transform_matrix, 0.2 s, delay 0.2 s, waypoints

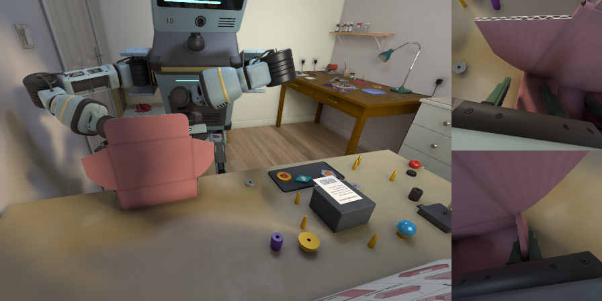R 554 -235 30, 54 10 -83, 19 -98 1, 9. L 508 -20 102, 53 10 -84, 20 -98 1, 65. Base. Camera 1083 20 476, -86 10 -49, 10 99 2
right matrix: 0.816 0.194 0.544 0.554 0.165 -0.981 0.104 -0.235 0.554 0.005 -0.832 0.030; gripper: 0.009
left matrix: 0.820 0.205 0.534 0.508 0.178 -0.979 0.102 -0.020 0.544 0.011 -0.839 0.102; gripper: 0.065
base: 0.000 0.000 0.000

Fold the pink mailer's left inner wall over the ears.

right matrix: 0.823 0.198 0.533 0.553 0.166 -0.980 0.108 -0.234 0.544 0.000 -0.839 0.016; gripper: 0.006
left matrix: 0.822 0.201 0.533 0.510 0.174 -0.980 0.101 -0.024 0.542 0.010 -0.840 0.066; gripper: 0.035
